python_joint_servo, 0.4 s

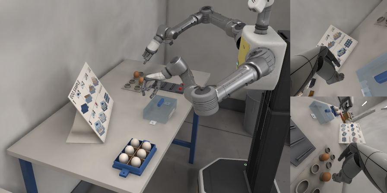R joints 67 80 -76 113 84 -29 -30, 678 -313 153, 43 -10 -90, 29 96 3, 30, tips 13 19 134, 16 83 135, 7 47 80, -11 43 71. L joints 60 59 -70 130 23 -85 72, 627 186 163, 24 22 -95, -96 20 -20, 13, tips 15 -30 134, 16 -71 135, 7 -47 81, -11 -43 71. Torso joints 741. Base. Camera 507 1606 936, 8 -87 -48, -100 -10 1
right.servo_j([1.166, 1.399, -1.320, 1.971, 1.460, -0.512, -0.532])
right.gripper.move(0.030)
right.move_thumb(0.013, 0.019, 0.134)
right.move_index(0.016, 0.083, 0.135)
right.move_middle(0.007, 0.047, 0.080)
right.move_ring(-0.011, 0.043, 0.071)
left.servo_j([1.048, 1.026, -1.225, 2.275, 0.409, -1.486, 1.254])
left.gripper.move(0.013)
left.move_thumb(0.015, -0.030, 0.134)
left.move_index(0.016, -0.071, 0.135)
left.move_middle(0.007, -0.047, 0.081)
left.move_ring(-0.011, -0.043, 0.071)
torso.move(0.741)
base.move(0.000, 0.000, 0.000)

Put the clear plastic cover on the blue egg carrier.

right.servo_j([1.166, 1.400, -1.320, 1.972, 1.460, -0.511, -0.532])
right.move_thumb(0.014, 0.019, 0.134)
right.move_index(0.016, 0.082, 0.135)
left.servo_j([1.116, 0.802, -1.356, 2.313, 0.437, -1.754, 1.236])
left.move_index(0.015, -0.072, 0.135)
left.move_middle(0.007, -0.047, 0.080)
left.move_ring(-0.011, -0.044, 0.071)
